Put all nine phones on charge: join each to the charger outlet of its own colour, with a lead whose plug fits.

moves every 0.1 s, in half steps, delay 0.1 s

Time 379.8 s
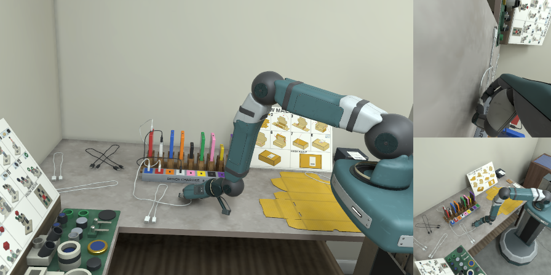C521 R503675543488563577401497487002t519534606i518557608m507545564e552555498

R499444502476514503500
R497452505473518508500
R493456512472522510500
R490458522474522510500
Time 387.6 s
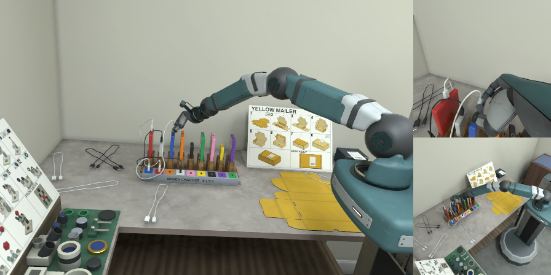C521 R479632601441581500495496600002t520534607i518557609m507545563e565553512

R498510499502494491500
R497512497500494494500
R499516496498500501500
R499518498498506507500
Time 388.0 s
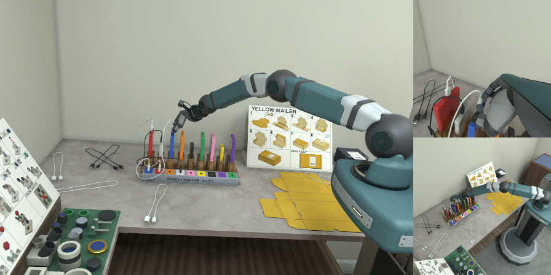C521 R479632601446584499490495599002t520534607i519557609m507545563e564555511

R501520498499502502500
R501522498499498496500
R499524498
hold
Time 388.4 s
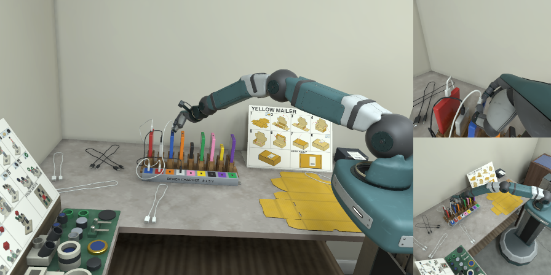C521 R478632601444583499492495600002t520534606i519557609m507545563e564555511

R499526498
hold
hold
R501520498
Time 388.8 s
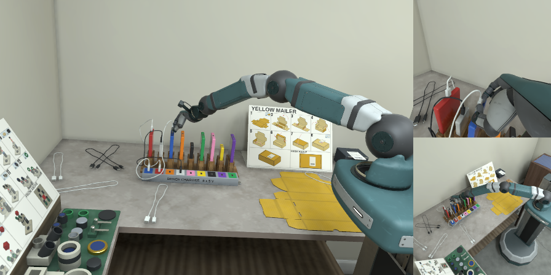C521 R478632601444583499491495600002t520534606i519558609m507545563e564555512

R502514499
R501508502499498496500
R501506502
R501506504
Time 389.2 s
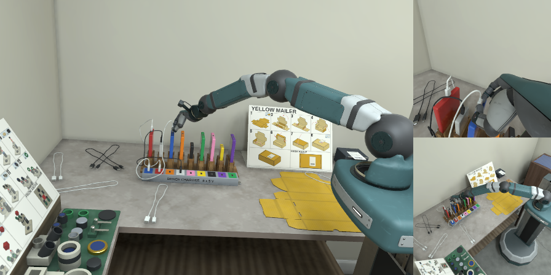C521 R478632601445584498491496599001t520534607i519557609m507545563e564555512

hold
R501506504
R501504504
hold
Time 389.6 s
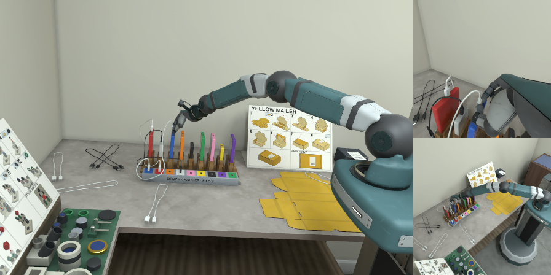C521 R479632601446584499491496599001t519534607i519557609m507545563e564555512

Rt503526480
hold
hold
hold
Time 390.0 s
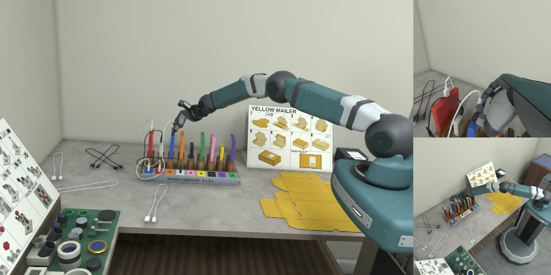C521 R479632602446584499491496599001t519534607i519557609m507545563e565556512

R500500500496502499500t502525482i505476481
R501494498492504500500t502524483i505477482
R499492496489506499500i505478483
R496492495487506500500t502523483
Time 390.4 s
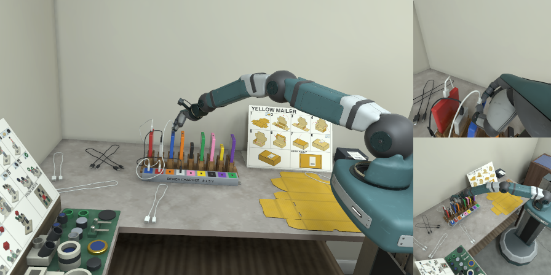C521 R479631601446584496493500600001t519534607i519557609m507545563e565555512

R494496495487506500500t502523484i505478484
R494502495487506500500
R495506497
R498506499
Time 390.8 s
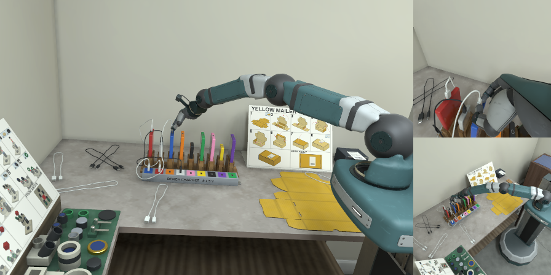C521 R478631600446584491498509600002t519534607i518557609m507545563e564558512

R500506500
R500506500
hold
hold
R502506499t502522485i505479485
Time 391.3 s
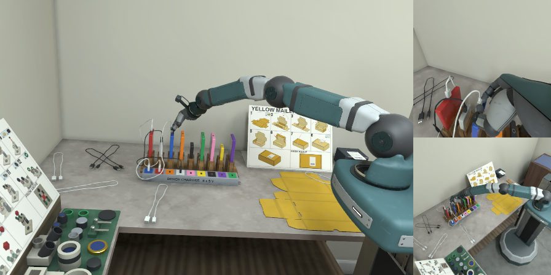C521 R478632600446583491498509600002t519534607i518557609m507545563e564560512

R504506501
hold
R504506499
R504506499
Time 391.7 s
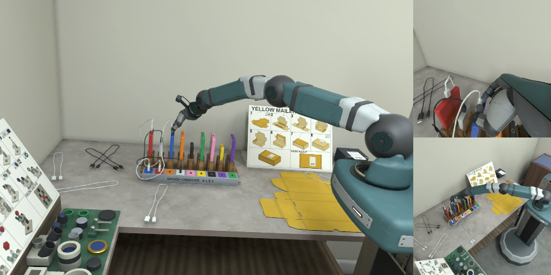C521 R478632600446583491498509600002t519534607i518557609m507545563e564559512

R504506501498502501500
R504506501
R504506499
R504506499
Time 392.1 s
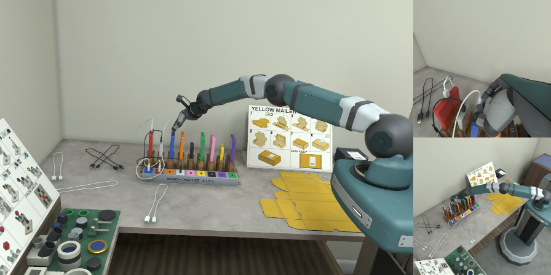C521 R479632600445583492499509600002t519534607i518557609m507545563e564558512

R506506498
hold
R502506499
hold
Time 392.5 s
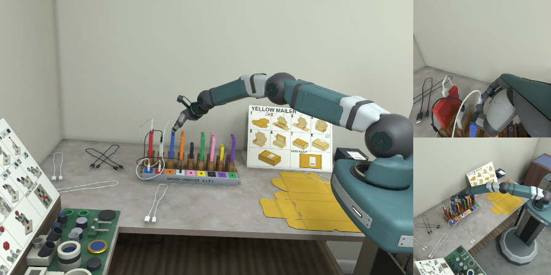C521 R479632600445583492499509600002t520534607i518557609m507545563e564557512

hold
hold
hold
R501504502501498496500
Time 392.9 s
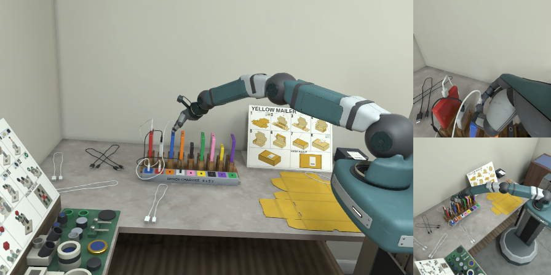C521 R479632600445583492499509600002t520534607i518557609m507545563e564557512

R499504502500494494500
R499506502502494493500
R499504502502492493500
R499506502503494495500
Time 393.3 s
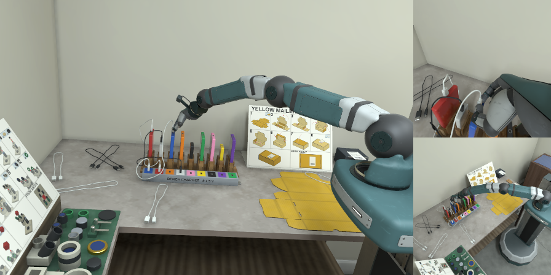C521 R479632601448585491496509600002t520534607i518557609m507545563e564560512

R499506502503494497500
R501506502504496499500
R501506504504496499500
hold
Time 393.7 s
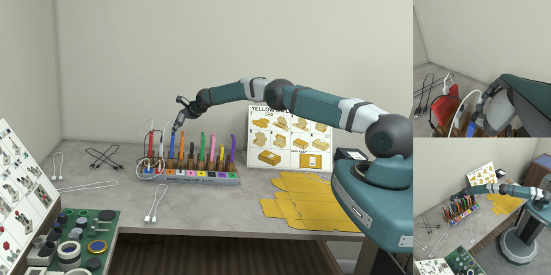C521 R479632601451587491492506600002t520534607i518557609m507545563e564562512

hold
hold
hold
hold
hold
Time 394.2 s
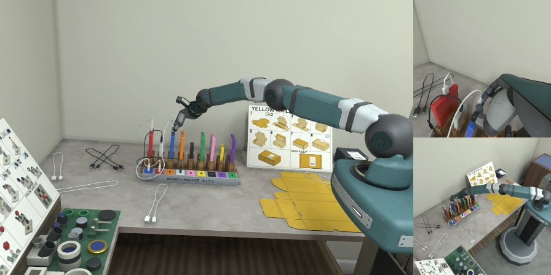C521 R479632601452587491491505599002t520534607i518557609m507545563e564562512

R499504498505498503500t501525482i506477482
R499506496510498505500t501527480i506475480
R498506494511498507500t501527479i506475479
R498508494511498507500
